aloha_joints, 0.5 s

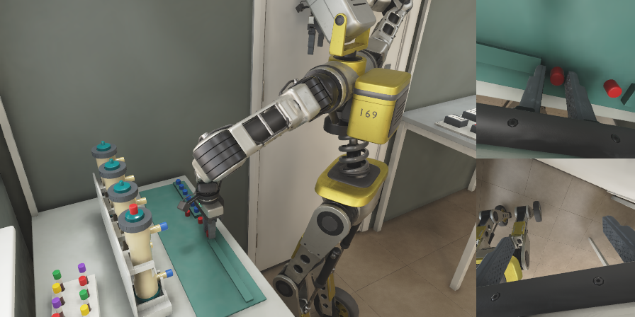R joints 9 121 25 121 -50 101 -148, 275 -319 1226, 3 -7 -100, 13 -99 7, 110. L joints 48 81 -94 118 -121 55 -70, 266 358 785, -1 0 -100, 89 -45 -1, 26. Torso joints 459. Base. Camera -291 1003 1503, 50 -72 -48, -82 -58 1
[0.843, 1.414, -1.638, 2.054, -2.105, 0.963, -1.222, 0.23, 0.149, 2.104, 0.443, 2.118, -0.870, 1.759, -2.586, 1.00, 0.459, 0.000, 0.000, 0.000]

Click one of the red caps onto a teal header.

[0.856, 1.440, -1.624, 2.085, -2.088, 0.975, -1.230, 0.00, 0.151, 2.103, 0.443, 2.117, -0.869, 1.761, -2.586, 1.00, 0.459, 0.000, 0.000, 0.000]
